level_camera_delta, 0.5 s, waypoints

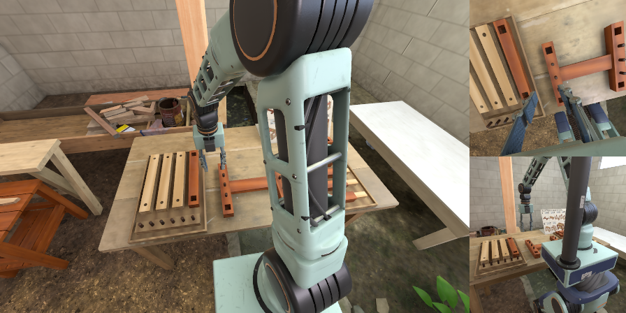R -81 540 427, 2 100 -1, 99 -2 15, 53. Base. Camera 1457, 0 75 66, 100 0 0

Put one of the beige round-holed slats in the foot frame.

R316555529501500501500 B500500500
